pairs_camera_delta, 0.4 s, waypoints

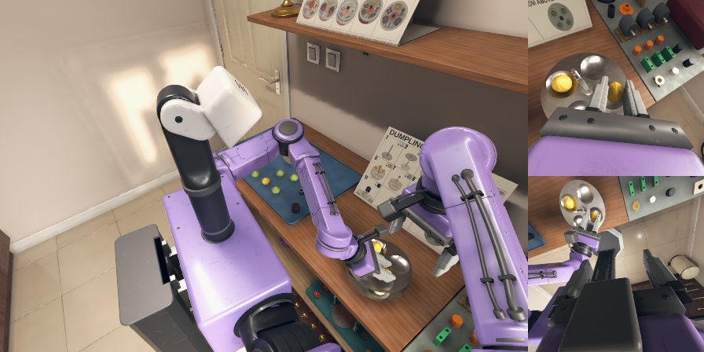R 285 130 517, 10 75 66, 43 56 -70, 94. L 330 255 750, 78 50 37, -7 66 -75, 29. Base. Camera 863, -10 -75 -66

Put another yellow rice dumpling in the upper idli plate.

R: position x=+0 y=+0 z=+0 | L: position x=+3 y=+22 z=+19 rotation rx=+0.3 ry=-0.2 rz=+0.2 grip=-1 | base forward=+0 left=+0 turn_left=+0.0
